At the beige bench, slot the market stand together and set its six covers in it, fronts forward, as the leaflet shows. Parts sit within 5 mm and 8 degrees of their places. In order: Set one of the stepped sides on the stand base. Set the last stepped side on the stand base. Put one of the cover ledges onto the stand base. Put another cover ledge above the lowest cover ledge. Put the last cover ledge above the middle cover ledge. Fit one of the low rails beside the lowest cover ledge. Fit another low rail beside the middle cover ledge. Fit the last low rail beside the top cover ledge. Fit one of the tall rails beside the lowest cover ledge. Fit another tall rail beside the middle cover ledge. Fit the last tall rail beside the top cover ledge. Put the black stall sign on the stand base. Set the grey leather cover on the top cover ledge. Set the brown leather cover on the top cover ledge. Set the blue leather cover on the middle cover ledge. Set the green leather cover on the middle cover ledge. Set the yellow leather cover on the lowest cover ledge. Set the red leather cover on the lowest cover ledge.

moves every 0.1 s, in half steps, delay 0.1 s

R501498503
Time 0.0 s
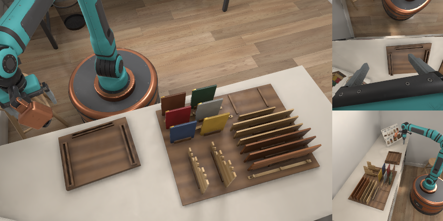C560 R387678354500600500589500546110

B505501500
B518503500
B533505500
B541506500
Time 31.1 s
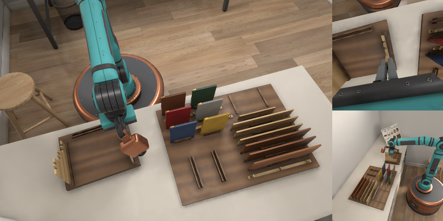C560 R455706345500600500595500532005

R500520500
R499516502
hold
hold
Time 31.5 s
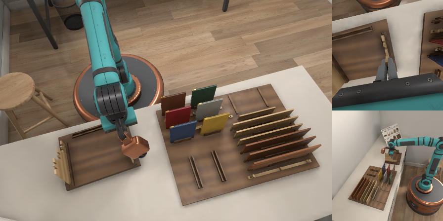C560 R455710345500600500595500532005

hold
hold
R500498500499500502521
hold
hold
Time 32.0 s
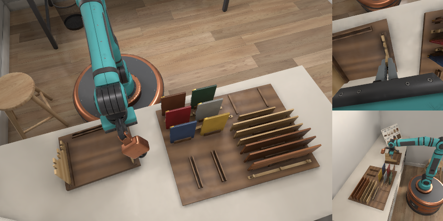C560 R455710345500600500595500532016

hold
R499492502
R499472502
R503444503
R513412501
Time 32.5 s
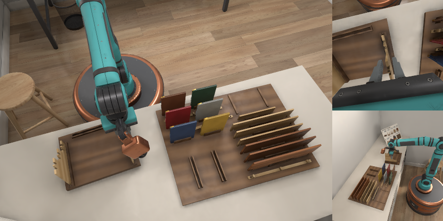C560 R455709345499600500595501532026

R532394496
R565398488
R596416481
R622442476501502498500
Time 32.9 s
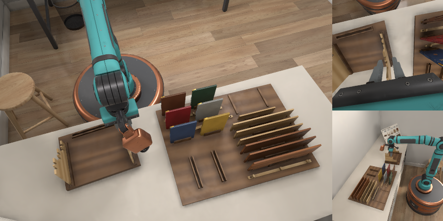C560 R460695344499600500595501532026

R634462472
R641478471501504498500
R644490470
R646498471
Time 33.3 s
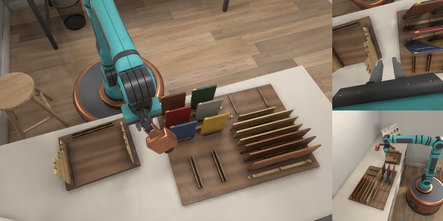C560 R482687339499600500595501531026

R646504469500504500500
R645506468
R645506468499504497500
R644506470499504497500
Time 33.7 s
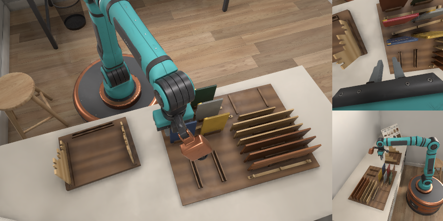C560 R502687334499600500596501530026

R644506470
R644506470501504498500
R644506470
R644508470501504498500
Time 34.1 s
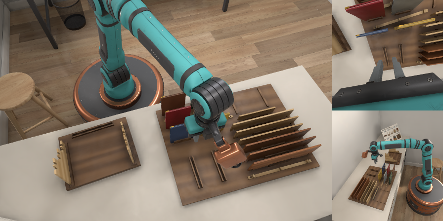C560 R525688329499600500596501528026

R644508470
R644512470498504499500
R642514469
R641520471498504499500
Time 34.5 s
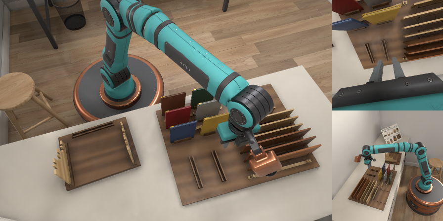C560 R548690324500600500597500526026

R640524468
R638530469501504498500
R636536469
R633546470
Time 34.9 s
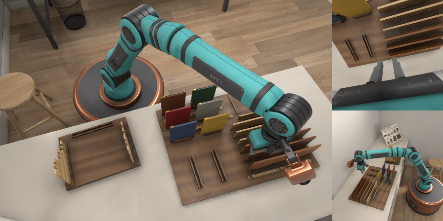C560 R571693319499600499597501524026

R626560471501502498500
R614578475
R594592480
R566592486
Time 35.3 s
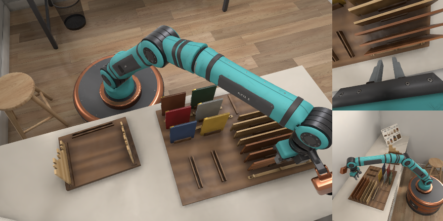C560 R592702314500600500597500523026

R537580493
R514550497
hold
R500506500
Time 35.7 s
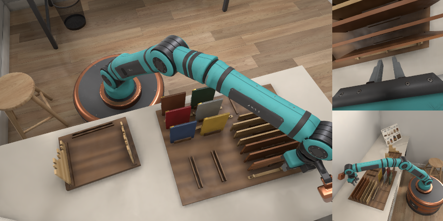C560 R601716313500600500597500523026

hold
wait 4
R496496500
hold
hold
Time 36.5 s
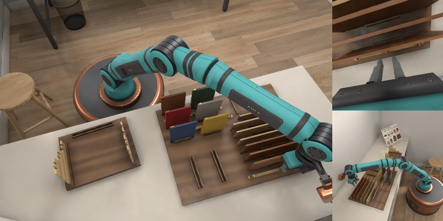C560 R601717312500600500597500523026

hold
R497500503500500500496
R494512509
R492528514
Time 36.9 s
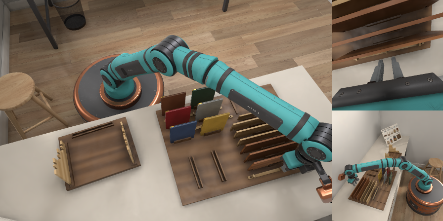C560 R601717313500600500597500523022

R491548518500498500500
R491558516
R493554512498498499500
R494540509
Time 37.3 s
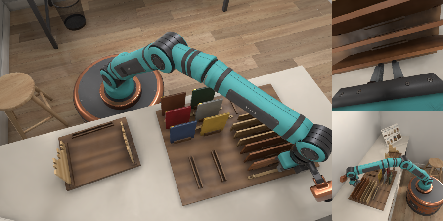C560 R600726315500600500597500524022

R496522505
hold
R497502501
hold
